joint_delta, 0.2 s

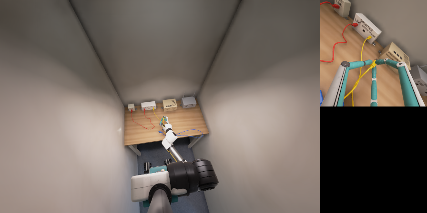R joints -12 12 -27 105 -28 -37 121, 558 -121 73, 85 10 -52, 19 -97 12, 10, tips 0 -11 199, 10 7 198, -9 7 199. Torso joints 537. Base. Camera 38 -15 1225, 50 -7 -86, -14 -99 0

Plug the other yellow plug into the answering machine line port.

R481472584462501615574490t500513495i489496496m517485491 B500500500
